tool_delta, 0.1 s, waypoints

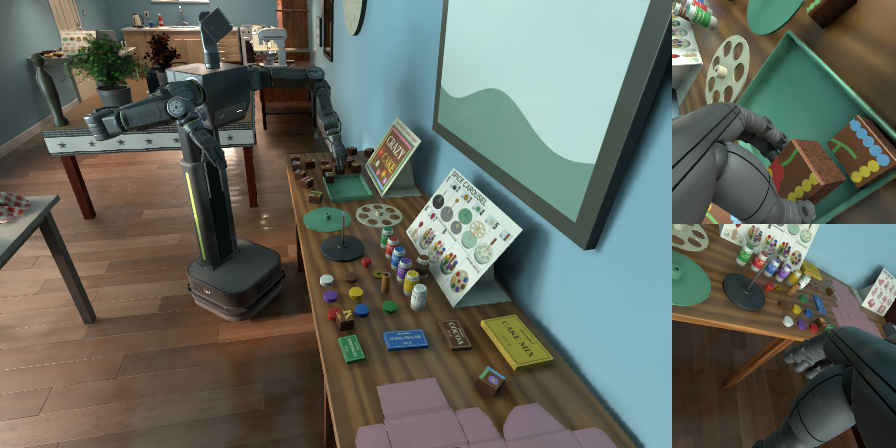R -414 517 1227, 0 100 0, 87 0 -50, 81, tips 13 -10 103, 18 89 104, 3 90 105, -11 90 102, -24 88 86. L 27 715 1687, 17 95 27, -27 -22 94, 38, tips 12 -13 104, 19 -63 105, 5 -63 105, -8 -34 49, -18 -33 44. Base. Camera 806, 1 53 85, 100 -2 0

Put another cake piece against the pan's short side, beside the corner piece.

R500500500500500500500t500500500 L504496525500500501486t500493499i500502499m500504499r500500500l500500500 B499501500
